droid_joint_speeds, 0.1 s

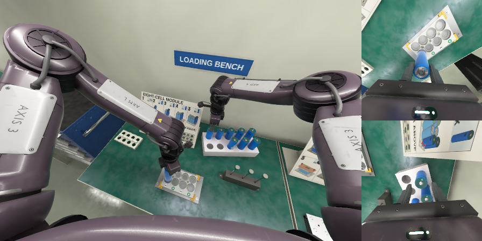R joints 101 17 -127 67 -62 22 -118, 597 -157 176, 0 0 -100, 98 -17 0, 52. L joints 115 9 -131 120 -51 8 -48, 337 67 166, -4 9 -99, -87 -48 0, 39. Torso joints 880. Base. Camera 136 4 738, 66 3 -75, 5 -100 0

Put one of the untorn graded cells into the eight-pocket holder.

[0.00, -0.02, 0.01, 0.00, -0.01, 0.00, 0.01, 0.53, 0.02, 0.03, -0.01, 0.02, 0.00, 0.00, -0.01, 0.73, 0.000, 0.000, 0.000, 0.00]
